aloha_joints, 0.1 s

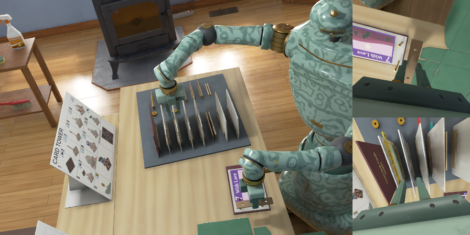R joints 115 50 -103 73 134 -110 -2, 590 -385 174, 0 -2 -100, -86 51 -1, 28. L joints 89 9 -63 50 108 -125 44, 648 113 108, 1 -1 -100, 59 81 0, 25. Torso joints 248. Base. Camera 1203 674 1257, -37 -64 -67, -77 62 -16
[1.559, 0.149, -1.091, 0.880, 1.881, -2.179, 0.769, 0.23, 2.016, 0.872, -1.795, 1.270, 2.336, -1.926, -0.035, 0.26, 0.248, 0.000, 0.000, 0.000]

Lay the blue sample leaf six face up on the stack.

[1.538, 0.138, -1.107, 0.933, 1.884, -2.174, 0.823, 0.14, 1.956, 0.903, -1.784, 1.290, 2.273, -1.862, -0.074, 0.26, 0.248, 0.000, 0.000, 0.000]
